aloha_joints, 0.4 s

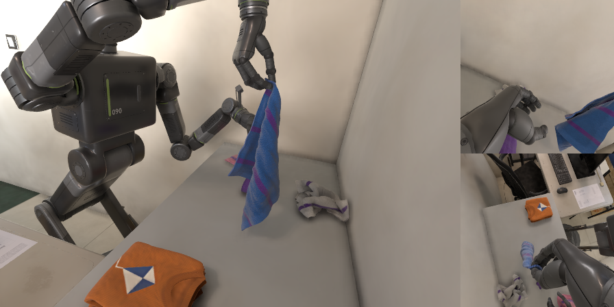R joints 125 4 -91 58 -73 106 9, 536 6 1236, 55 38 -75, -44 -63 -64, 0, tips 15 43 122, 21 57 125, 4 56 124, -12 52 122, -27 54 109. L joints 9 13 22 129 55 -72 52, 458 229 1021, 40 -86 -31, -91 -42 0, 37, tips 15 -21 125, 21 -73 125, 4 -73 126, -13 -73 122, -27 -75 109. Torso joints 289. Base. Camera 715 -563 1304, -38 83 -40, 89 45 9
[0.150, 0.221, 0.389, 2.249, 0.958, -1.261, 0.915, 0.38, 0.015, -0.021, 0.125, 0.021, -0.073, 0.125, 0.004, -0.073, 0.126, -0.013, -0.073, 0.122, -0.027, -0.075, 0.109, 2.185, 0.071, -1.586, 1.016, -1.278, 1.849, 0.151, 0.00, 0.015, 0.043, 0.122, 0.021, 0.057, 0.125, 0.004, 0.056, 0.124, -0.012, 0.052, 0.122, -0.027, 0.054, 0.109, 0.289, 0.000, 0.000, 0.000]

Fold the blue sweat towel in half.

[0.150, 0.221, 0.389, 2.249, 0.957, -1.261, 0.915, 0.38, 0.015, -0.021, 0.125, 0.021, -0.072, 0.125, 0.004, -0.073, 0.126, -0.013, -0.074, 0.122, -0.027, -0.076, 0.109, 2.184, 0.071, -1.585, 1.015, -1.278, 1.848, 0.152, 0.00, 0.017, 0.059, 0.116, 0.020, 0.046, 0.121, 0.005, 0.053, 0.122, -0.012, 0.052, 0.122, -0.027, 0.055, 0.109, 0.289, 0.000, 0.000, 0.000]
